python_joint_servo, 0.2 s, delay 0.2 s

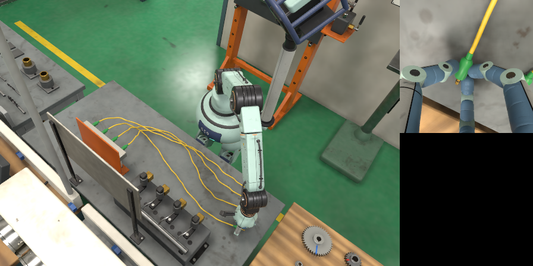R joints -45 46 83 -8 46 -139, 398 418 867, 1 1 -100, -99 -16 -1, 12, tips 0 -18 146, 8 6 143, -11 8 144. Torso joints 280. Base. Camera 980 515 2117, -53 -33 -78, -63 77 10
arm.servo_j([-0.785, 0.798, 1.445, -0.137, 0.796, -2.428])
arm.gripper.move(0.012)
arm.move_thumb(0.000, -0.018, 0.146)
arm.move_index(0.008, 0.006, 0.143)
arm.move_middle(-0.011, 0.008, 0.144)
torso.move(0.280)
base.move(0.000, 0.000, 0.000)

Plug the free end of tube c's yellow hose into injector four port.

arm.servo_j([-0.785, 0.748, 1.447, -0.132, 0.853, -2.254])
arm.gripper.move(0.001)
arm.move_thumb(0.000, -0.006, 0.140)
arm.move_index(0.014, 0.003, 0.145)
arm.move_middle(-0.009, -0.002, 0.141)
